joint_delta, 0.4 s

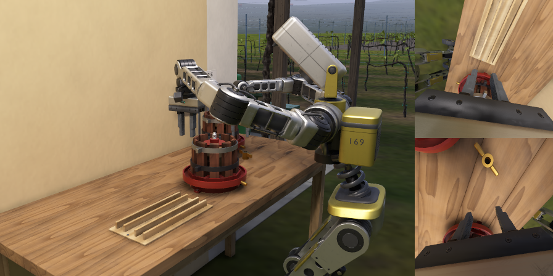R joints 103 48 -98 97 -77 89 -70, 458 -215 146, -4 7 -100, -89 -46 0, 52. L joints 122 53 -102 93 -70 103 -50, 442 281 270, 0 -1 -100, 100 -1 0, 30. Torso joints 350. Base. Camera -215 1405 598, 44 -86 -26, -89 -46 -1

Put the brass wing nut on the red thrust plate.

R462583457474424460168500 L504510500499495511495500 B500500500
